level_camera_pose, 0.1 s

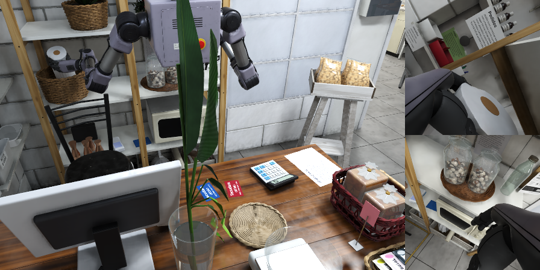R -20 633 1685, -9 94 -32, -30 28 91, 96, tips 15 -12 123, 26 105 124, 5 106 125, -16 106 122, -40 102 103. L -849 557 1717, -71 -16 68, 70 -17 69, 83, tips 15 9 124, 24 -89 126, 5 -90 125, -14 -87 122, -36 -84 109. Base. Camera 838, 0 54 84, 100 1 0
R495658671491594468470528591096t500500500i500500500m500500500r500500500l500500500 L288639679429484568570483569083t500500500i500500500m500500500r500500500l500500500 B500500500

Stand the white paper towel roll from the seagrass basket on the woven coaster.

L291635674429471564570478568068t500492502i499504499m500503500r500504500l500501500
